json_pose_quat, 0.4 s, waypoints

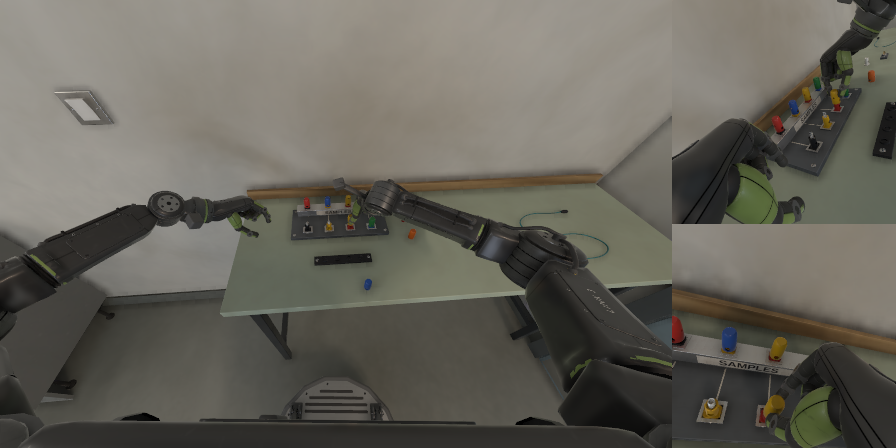R 587 -47 64, 5 31 -95, 97 -23 -2, 7, tips 16 29 124, 16 59 126, 7 44 65, -10 42 58, -22 41 52. L 520 220 94, 0 -45 -89, -77 57 -29, 22, tips 15 -21 124, 15 -73 125, 6 -44 74, -10 -40 66, -21 -39 60. Base. Camera 102 2 579, 66 0 -75, 1 -100 0
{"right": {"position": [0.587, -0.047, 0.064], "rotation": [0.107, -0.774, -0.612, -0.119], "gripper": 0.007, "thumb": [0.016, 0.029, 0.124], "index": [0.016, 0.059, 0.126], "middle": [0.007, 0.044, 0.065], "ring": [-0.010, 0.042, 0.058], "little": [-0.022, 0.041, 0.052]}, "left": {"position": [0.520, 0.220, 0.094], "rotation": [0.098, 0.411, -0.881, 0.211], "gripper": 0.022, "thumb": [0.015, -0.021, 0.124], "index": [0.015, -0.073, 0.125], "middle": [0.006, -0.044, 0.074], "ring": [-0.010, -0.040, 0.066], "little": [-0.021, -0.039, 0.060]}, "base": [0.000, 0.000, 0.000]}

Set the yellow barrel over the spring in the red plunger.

{"right": {"position": [0.587, -0.048, 0.063], "gripper": 0.011, "thumb": [0.016, 0.026, 0.124], "index": [0.015, 0.062, 0.126], "ring": [-0.010, 0.041, 0.058], "little": [-0.021, 0.041, 0.052]}, "left": {"position": [0.520, 0.220, 0.093], "ring": [-0.010, -0.041, 0.065]}}
